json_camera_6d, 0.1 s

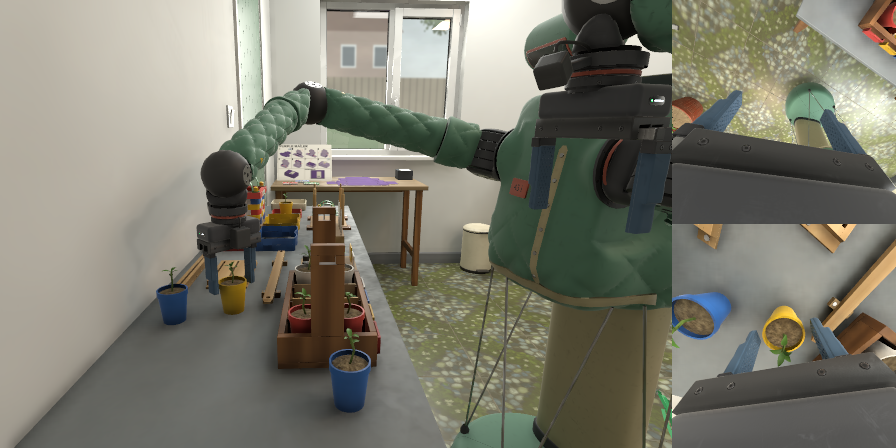R -201 111 776, -1 97 23, 67 -17 72, 70. L 264 -17 427, 0 97 23, -30 -22 93, 110. Base. Camera 351, 1 -97 -23
{"right": {"position": [-0.201, 0.111, 0.776], "rotation": [-0.741, -0.164, 0.652, 0.672, -0.168, 0.721], "gripper": 0.070}, "left": {"position": [0.264, -0.017, 0.427], "rotation": [-0.953, 0.067, -0.295, -0.302, -0.223, 0.927], "gripper": 0.110}, "base": [0.000, 0.000, 0.000]}

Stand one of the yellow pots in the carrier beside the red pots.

{"right": {"position": [-0.201, 0.112, 0.776], "rotation": [-0.741, -0.163, 0.652, 0.672, -0.168, 0.721], "gripper": 0.050}, "left": {"position": [0.264, -0.017, 0.427], "rotation": [-0.953, 0.067, -0.295, -0.302, -0.224, 0.927], "gripper": 0.110}, "base": [0.000, 0.000, 0.000]}
